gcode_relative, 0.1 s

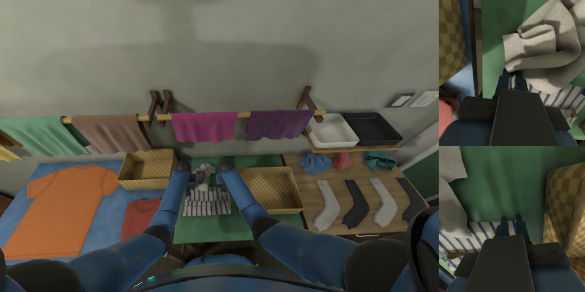R 515 -58 794, 5 0 -100, 0 -100 0, 19. L 523 142 794, 4 0 -100, -1 -100 0, 16. Base. Head -3 52. Camera 104 -4 1685, 62 -3 -78, -5 -100 0

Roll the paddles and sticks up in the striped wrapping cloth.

T1 G91 G1 X0.0 Y0.0 Z0.0 A0.0 B-0.2 C0.0 S11.8
T2 G91 G1 X0.0 Y-0.9 Z0.0 A0.0 B0.0 C0.0 S11.3
